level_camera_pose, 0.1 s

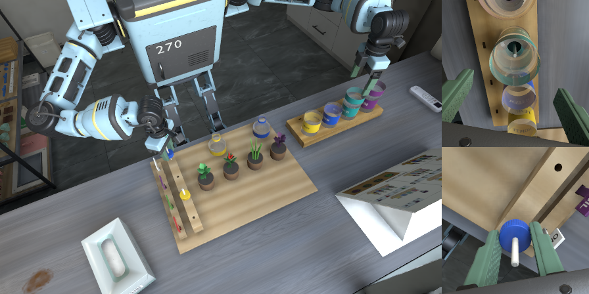R -236 742 517, 1 100 0, -31 0 -95, 32. L 438 644 713, -5 100 -3, 10 -3 -100, 90. Base. Camera 841, -6 81 58, 100 7 0
R441686379501600500469500405032 L609661428495600497510497400090 B500500500

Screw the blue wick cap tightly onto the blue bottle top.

R442674380501600500470500405028 L605659427484598493534499406090
